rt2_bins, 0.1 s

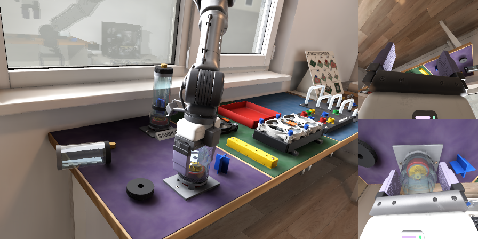R 221 -165 62, 0 0 -100, -82 58 0, 83. L 522 164 284, 0 0 -100, 0 -100 0, 94. Base. Camera 752 -178 360, -93 -6 -36, -10 99 10

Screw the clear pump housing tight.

0 128 128 128 128 128 167 30 128 128 128 128 128 128 0 128 128 128
